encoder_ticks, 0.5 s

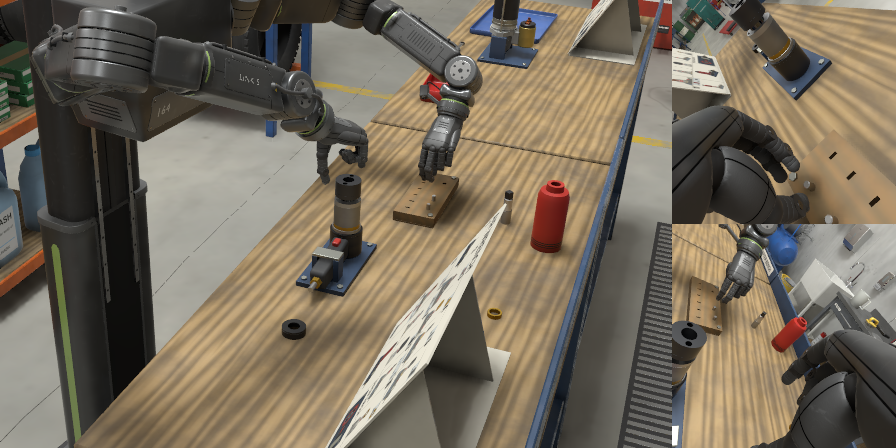R joints 121 37 -125 123 81 -20 32, 436 -1 250, 3 17 -98, 46 87 17, 38, tips 12 5 104, 13 73 106, 6 36 62, -8 34 55, -18 33 50. L joints 65 75 -85 86 125 -66 -92, 438 373 89, 0 -1 -100, -4 100 -1, 17, tips 13 -25 104, 20 -55 105, 5 -55 105, -8 -34 55, -18 -33 50. Torso joints 789. Base. Camera 1070 -1225 920, -41 77 -49, 87 48 4
3422,2464,623,3448,2970,1826,2415,38,12,5,104,13,73,106,6,36,62,-8,34,55,-18,33,50,2790,2897,1080,3023,3471,1292,1005,17,13,-25,104,20,-55,105,5,-55,105,-8,-34,55,-18,-33,50,789,0,0,2048

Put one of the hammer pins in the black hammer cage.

3422,2464,623,3449,2971,1826,2414,38,12,5,105,13,74,106,6,36,62,-8,34,55,-17,33,49,2768,2866,1081,2947,3476,1271,939,19,13,-23,104,20,-55,105,5,-56,105,-8,-34,56,-18,-33,50,789,0,0,2048
